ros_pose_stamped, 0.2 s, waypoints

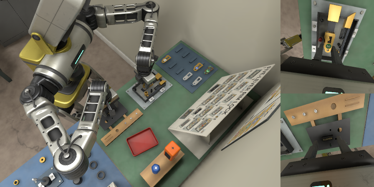R 249 -106 51, 0 0 -100, -49 -87 0, 61. L 366 82 42, -2 1 -100, 83 -56 -2, 26. Base. Camera 551 -396 896, -20 43 -88, 95 31 -6
right_pose: {position: {x: 0.2493, y: -0.1063, z: 0.0512}, orientation: {x: -0.967, y: 0.255, z: -0.002, w: 0.001}}
right_gripper: {position: 0.0609}
left_pose: {position: {x: 0.3664, y: 0.0815, z: 0.0425}, orientation: {x: -0.882, y: -0.471, z: 0.006, w: 0.008}}
left_gripper: {position: 0.0261}
base: {forward: 0.0000, left: 0.0000, turn_left: 0.000}

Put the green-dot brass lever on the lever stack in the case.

right_pose: {position: {x: 0.2497, y: -0.1059, z: 0.0515}, orientation: {x: -0.967, y: 0.255, z: 0.001, w: 0.001}}
left_pose: {position: {x: 0.3660, y: 0.0814, z: 0.0331}, orientation: {x: -0.882, y: -0.471, z: 0.006, w: 0.008}}
left_gripper: {position: 0.0220}
